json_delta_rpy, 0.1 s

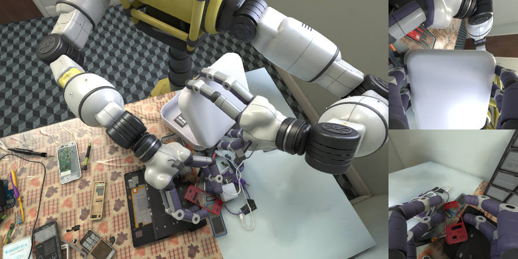R 659 553 44, 7 89 -46, 100 -5 6, 58, tips 29 -41 221, 29 42 222, -29 42 222, -29 -42 222. L 436 419 168, -9 -86 -50, -11 -49 87, 202, tips 29 123 229, 29 -128 227, -29 -128 227, -29 125 228. Camera 743 528 720, -37 -19 -91, -53 85 3

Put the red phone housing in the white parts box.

{"right": {"position": {"x": -0.4, "y": 0.2, "z": -1.1}}}
